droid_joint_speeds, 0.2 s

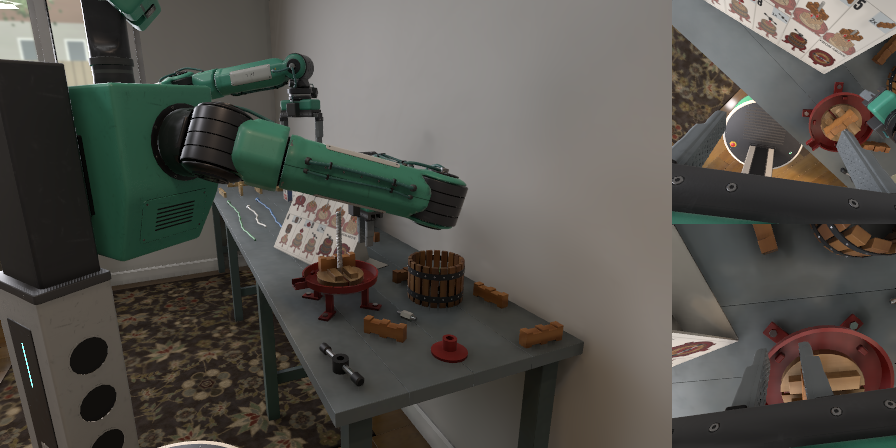R joints 64 50 -70 106 73 -94 84, 560 -261 149, 0 0 -100, -52 -85 0, 29. L joints 107 11 -88 83 -75 97 -106, 577 -42 410, 0 0 -100, 0 -100 0, 110. Torso joints 636. Base. Camera -437 -819 512, 81 53 -27, 54 -84 -3

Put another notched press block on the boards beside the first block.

[0.01, -0.09, -0.22, -0.37, -0.59, 0.40, -0.47, 0.73, -0.01, 0.00, 0.00, 0.01, -0.01, -0.01, 0.01, 0.00, 0.006, 0.000, 0.000, 0.00]
